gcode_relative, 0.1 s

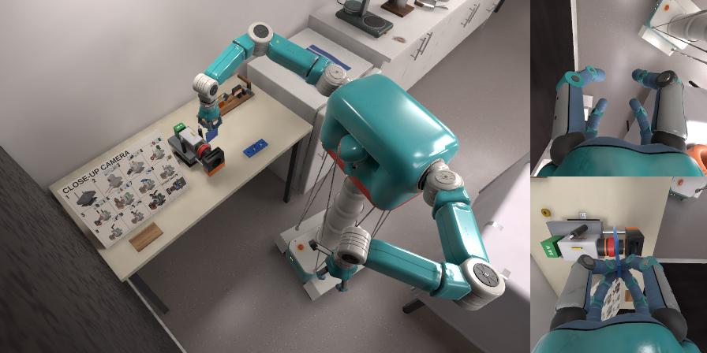R 486 -435 1071, 0 -2 -100, 50 87 -2, 5, tips 0 -8 117, 9 0 119, 0 10 119, -10 0 119. L 442 301 1131, 0 0 -100, -29 -96 0, 53, tips 0 33 123, 33 0 123, 0 -33 123, -33 0 123. Base. Camera 800 433 2064, -32 -46 -83, -86 51 4

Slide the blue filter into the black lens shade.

T1 G91 G1 X8.7 Y13.0 Z-2.6 A0.0 B0.0 C0.0 S0.0
T2 G91 G1 X0.0 Y0.0 Z0.0 A0.0 B0.0 C0.0 S53.0
